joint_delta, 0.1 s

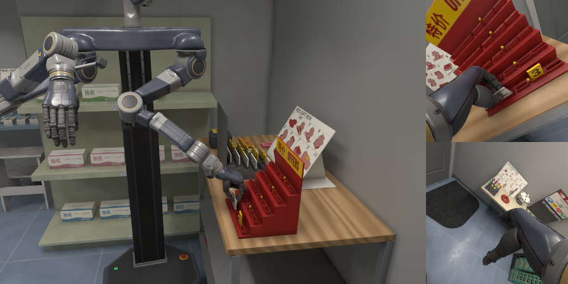R joints 43 81 -59 101 57 -97 44, 532 -194 414, 0 0 -100, 100 0 0, 96, tips 15 -12 123, 21 106 124, 4 106 125, -13 107 122, -28 104 102. L joints -63 62 128 94 -102 -30 66, 372 315 57, -2 12 -99, -14 -98 -12, 1, tips 15 -38 124, 24 -55 125, 6 -54 125, -10 -43 56, -22 -42 51. Torso joints 701. Base. Camera 1415 -47 700, -91 24 -35, 25 97 1

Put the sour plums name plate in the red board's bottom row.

L498501500502499499501503t500502500i500498500m500498500r500500500l500500500 B500500500
